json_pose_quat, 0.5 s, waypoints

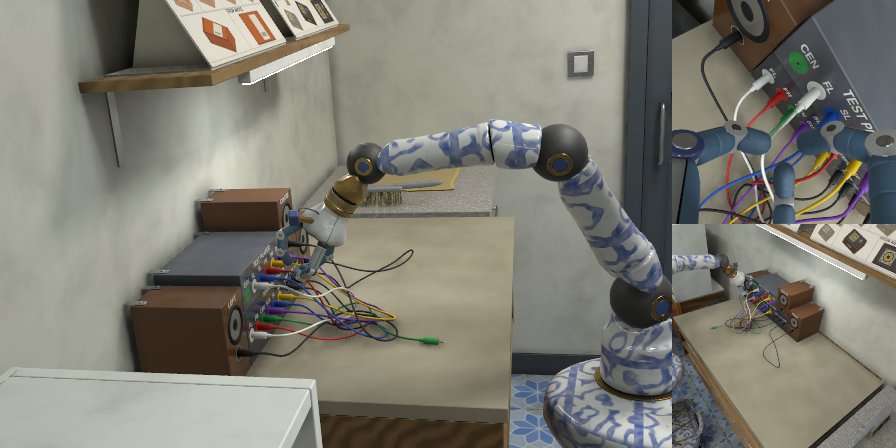R 671 173 167, 59 12 -80, 47 -86 21, 24, tips 0 -20 133, 18 10 133, -17 10 133. Base. Camera 84 1413 687, 35 -89 -30, -93 -34 -8
{"arm": {"position": [0.671, 0.173, 0.167], "rotation": [0.024, 0.910, 0.264, 0.318], "gripper": 0.024, "thumb": [0.000, -0.020, 0.133], "index": [0.018, 0.010, 0.133], "middle": [-0.017, 0.010, 0.133]}, "base": [0.000, 0.000, 0.000]}

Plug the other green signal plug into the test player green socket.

{"arm": {"position": [0.621, 0.151, 0.143], "rotation": [-0.056, 0.795, 0.529, 0.290], "index": [0.017, 0.010, 0.133], "middle": [-0.018, 0.010, 0.133]}}
